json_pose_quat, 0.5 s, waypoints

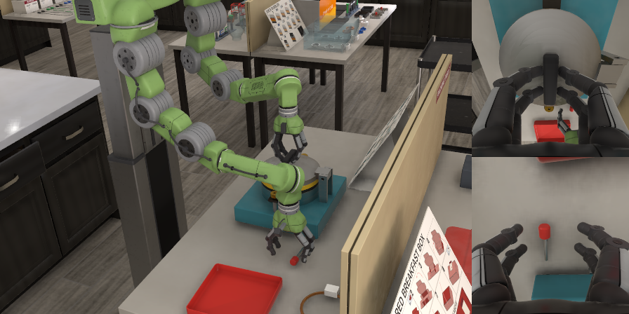R 552 -236 44, 1 0 -100, -100 0 -1, 80, tips 18 -48 146, 18 48 147, -18 48 147, -18 -48 147. L 445 39 206, 1 -1 -100, 100 0 1, 20, tips 18 18 147, 18 -18 147, -18 -18 147, -18 18 147. Base. Camera 1061 -1465 1092, -42 77 -48, 89 44 -7
{"right": {"position": [0.552, -0.236, 0.044], "rotation": [0.004, -0.706, 0.709, -0.003], "gripper": 0.080, "thumb": [0.018, -0.048, 0.146], "index": [0.018, 0.048, 0.147], "middle": [-0.018, 0.048, 0.147], "ring": [-0.018, -0.048, 0.147]}, "left": {"position": [0.445, 0.039, 0.206], "rotation": [0.004, 0.708, 0.707, 0.000], "gripper": 0.020, "thumb": [0.018, 0.018, 0.147], "index": [0.018, -0.018, 0.147], "middle": [-0.018, -0.018, 0.147], "ring": [-0.018, 0.018, 0.147]}, "base": [0.000, 0.000, 0.000]}

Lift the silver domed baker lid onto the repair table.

{"right": {"position": [0.510, -0.174, 0.132], "rotation": [0.002, -0.706, 0.708, -0.001], "gripper": 0.081, "index": [0.018, 0.048, 0.146]}, "left": {"position": [0.444, 0.041, 0.226], "gripper": 0.001, "thumb": [0.018, -0.008, 0.135], "index": [0.018, 0.015, 0.129], "middle": [-0.018, 0.015, 0.129], "ring": [-0.018, -0.014, 0.129]}}
